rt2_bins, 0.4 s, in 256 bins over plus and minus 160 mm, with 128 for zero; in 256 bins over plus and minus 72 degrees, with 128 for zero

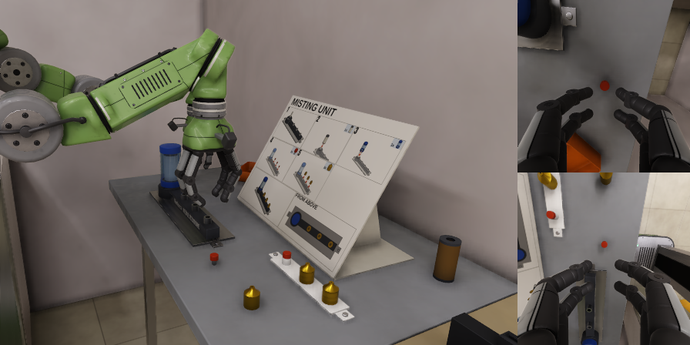R 485 -196 135, 0 0 -100, -100 -8 0, 32, tips 19 -24 147, 18 24 147, -18 24 147, -18 -24 147. L 639 283 50, 0 0 -100, -6 100 0, 32, tips 19 24 147, 18 -24 146, -18 -24 146, -18 24 146. Base. Camera 203 -899 418, 46 84 -30, 88 -47 4

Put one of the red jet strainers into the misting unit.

0 128 128 128 128 128 128 190 128 128 128 128 128 128 128 128 128 128 128 128 127 129 121 128 128 128 191 128 127 127 128 128 128 128 128 128 128 127 128 128 128 128
